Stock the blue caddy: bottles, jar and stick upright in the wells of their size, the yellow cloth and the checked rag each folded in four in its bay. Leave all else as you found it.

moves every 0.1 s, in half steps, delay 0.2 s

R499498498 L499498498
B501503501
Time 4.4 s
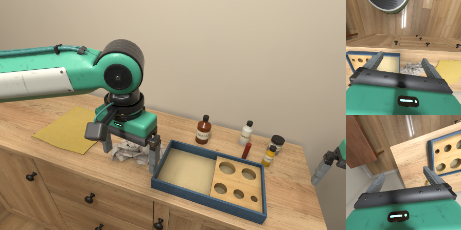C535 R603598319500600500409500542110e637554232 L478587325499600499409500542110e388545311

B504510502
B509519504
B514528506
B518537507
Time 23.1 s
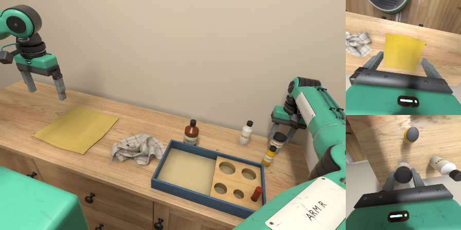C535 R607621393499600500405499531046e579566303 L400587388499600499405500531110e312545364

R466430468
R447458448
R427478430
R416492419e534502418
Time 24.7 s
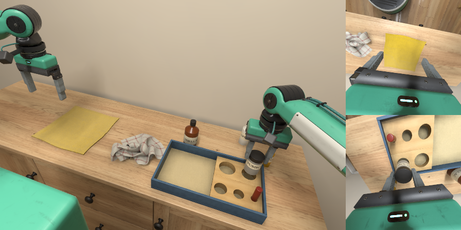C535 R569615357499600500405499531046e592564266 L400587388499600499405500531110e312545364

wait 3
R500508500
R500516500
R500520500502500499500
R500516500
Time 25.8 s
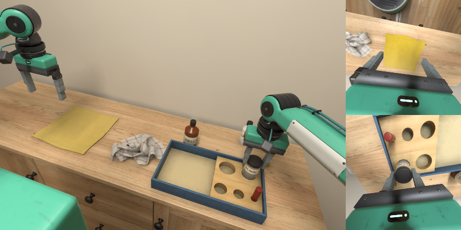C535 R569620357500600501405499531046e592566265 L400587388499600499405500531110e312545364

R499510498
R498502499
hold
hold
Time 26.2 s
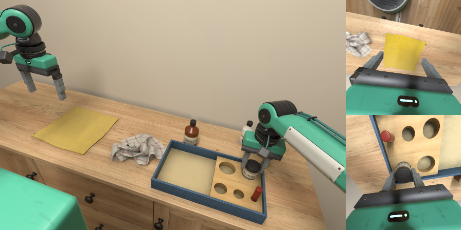C535 R569625357500600501405499531046e592567265 L400587388499600499405500531110e312545364

R499498498500500500512
hold
hold
hold
hold
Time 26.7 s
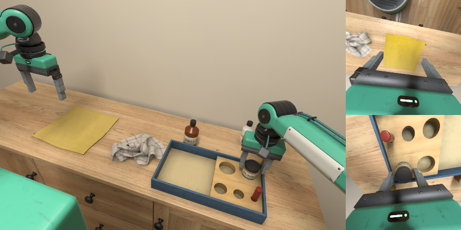C535 R569625357500600501405499531058e592567265 L400587388499600499405500531110e312545364

hold
R500494500
R502472501
R505450505e498482509
R521448515e496476518
R539458531e494484533
R562472547e492492546
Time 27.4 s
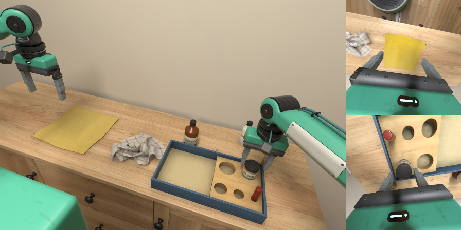C535 R570620357500600501405499531058e592565266 L400587388499600499405500531110e312545364

R577484556
R572492553499500498500
R557492543
R541494528
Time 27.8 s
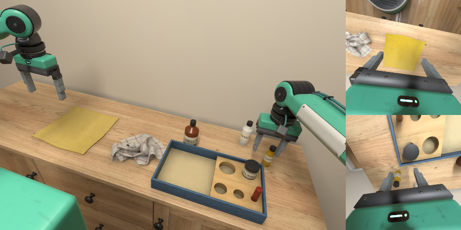C535 R582614367499600501405499531058e591563273 L400587388499600499405500531110e312545364

R527496516
R512496507
hold
R498498499500500500500
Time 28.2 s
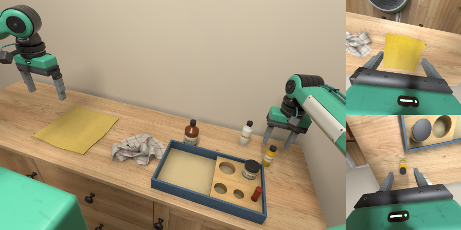C535 R592613374500600500405500531058e589563280 L400587388499600499405500531110e312545364

hold
R499500498500500500486
R500512500
R501526502
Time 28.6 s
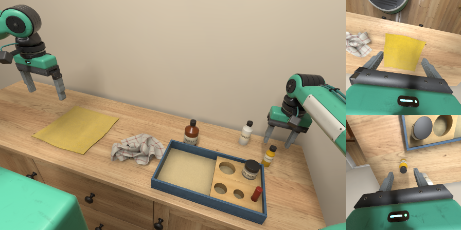C535 R592613375500600500405500531058e589563281 L400587388499600499405500531110e312545364

R501532502
R501532502
R500526500
R500516500
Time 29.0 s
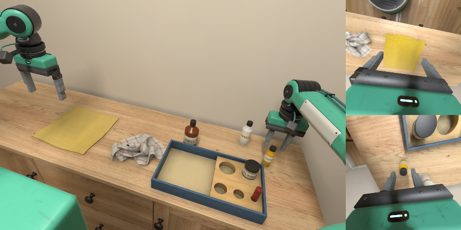C535 R593619375500600500405500531044e588565281 L400587388499600499405500531110e312545364

R500506500
hold
R498498499
hold
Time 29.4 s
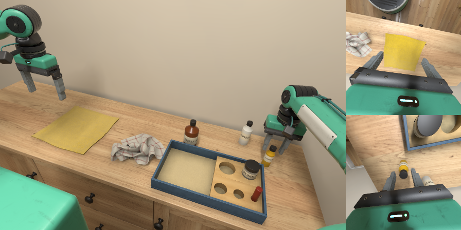C535 R593622376500600500405500531044e588566282 L400587388499600499405500531110e312545364

R499498498500500500496
R499498498
R499498498500500500496
hold
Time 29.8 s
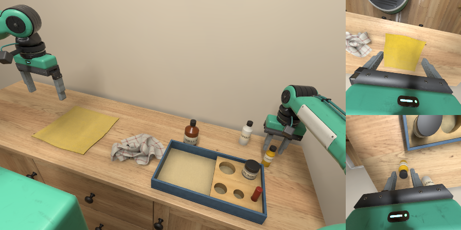C535 R593622376500600500405500531040e588566282 L400587388499600499405500531110e312545364

R498498499500500500496
hold
R498498499500500500496
hold
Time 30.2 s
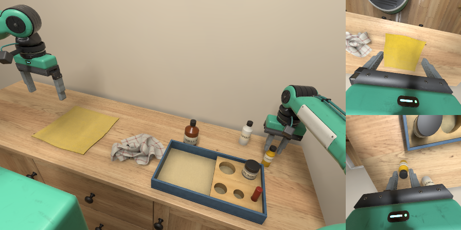C535 R593622376499600500405500531032e588566282 L400587388499600499405500531110e312545364

R499498498502500499496
hold
R499496498500500500496
hold
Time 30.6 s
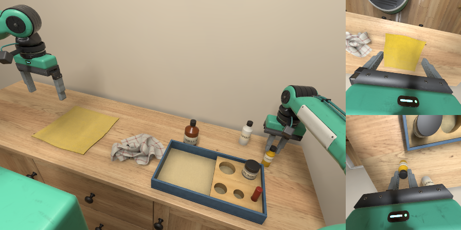C535 R593622376500600501405499531024e588566282 L400587388499600499405500531110e312545364

R499498498500500500496
hold
hold
R498496499
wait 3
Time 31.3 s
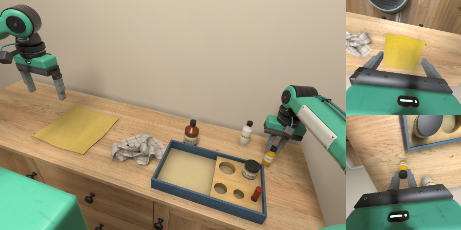C535 R593622376499600500405499531021e588566282 L400587388499600499405500531110e312545364

R499470498e498486507
R499438498e497474505
R497406497e496462507
R492394492
R480406480
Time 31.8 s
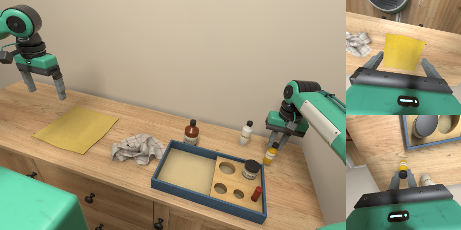C535 R593616376499600500405499531021e588563282 L400587388499600499405500531110e312545364

R466430466
R446458446
R427478428
R416494417
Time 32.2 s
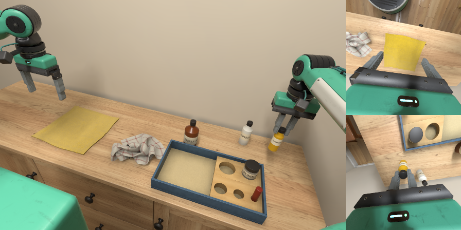C535 R589597372500600501405500531021e589557279 L400587388499600499405500531110e312545364

R412498412e511502435
R410502412
R413506416
R427522428
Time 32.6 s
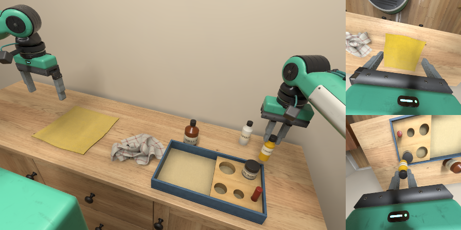C535 R573595355500600501405500531021e592558265 L400587388499600499405500531110e312545364

R446536446
R466552466
R481558482
R492548492
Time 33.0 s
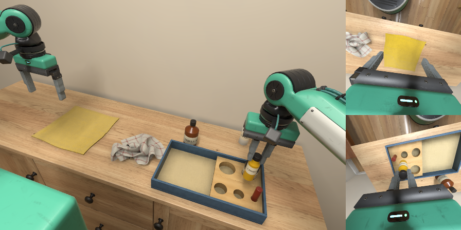C535 R558599340500600501405500531021e593560255 L400587388499600499405500531110e312545364

R497532497
R499516498
hold
hold
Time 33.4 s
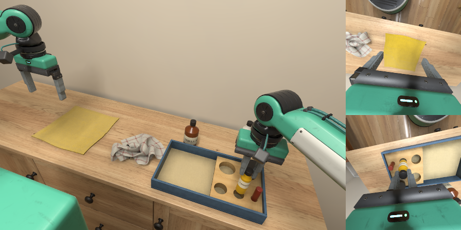C535 R556610338500600500405499531021e593563252 L400587388499600499405500531110e312545364

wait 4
R498506499
R499516498
R499520498
R499518498
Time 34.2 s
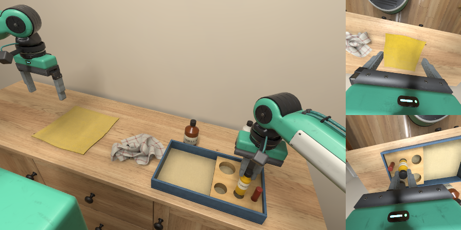C535 R556611338500600500405499531021e593564252 L400587388499600499405500531110e312545364

R498518499
R498520499
R499522498e499500504
R499520498e499500504
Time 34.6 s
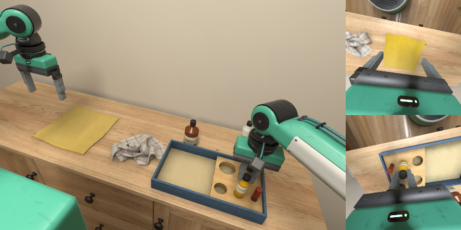C535 R556616338500600500405499531021e593565252 L400587388499600499405500531110e312545364

R499512498e499498504
hold
hold
hold
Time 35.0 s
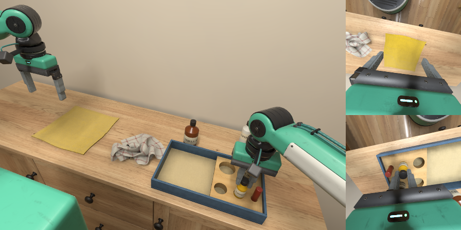C535 R556620338500600500405499531021e593565252 L400587388499600499405500531110e312545364

R498498499500500500523
hold
hold
R499498498
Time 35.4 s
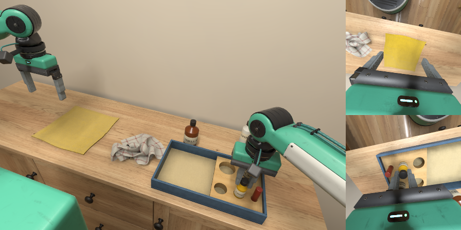C535 R556620338500600500405499531034e593565252 L400587388499600499405500531110e312545364

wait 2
R500486500
R501464504
R506456521
R515464541
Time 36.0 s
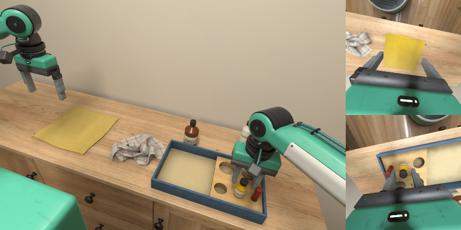C535 R556619338499600500405499531044e593565252 L400587388499600499405500531110e312545364

R524478568
R535486592
R540490609e485488597
R541490615e479488601
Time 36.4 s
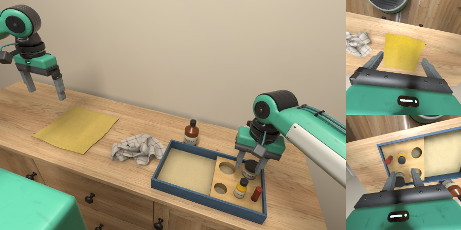C535 R559612347499600500405499531044e593563260 L400587388499600499405500531110e312545364

R543488613e474488602
R543488613e467488602
R542490611
R539490608
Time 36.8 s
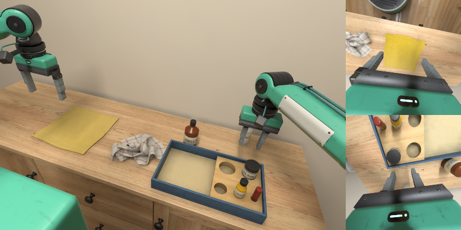C535 R568610371499600499405499531044e589561280 L400587388499600499405500531110e312545364

R534492595
R529494577
R523494554
R514494536
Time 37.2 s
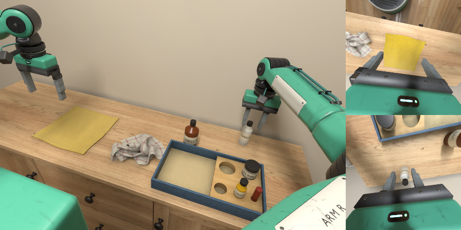C535 R576608394499600499405499531044e580560301 L400587388499600499405500531110e312545364

R508496521
R504498507501500498500
R502498499
hold
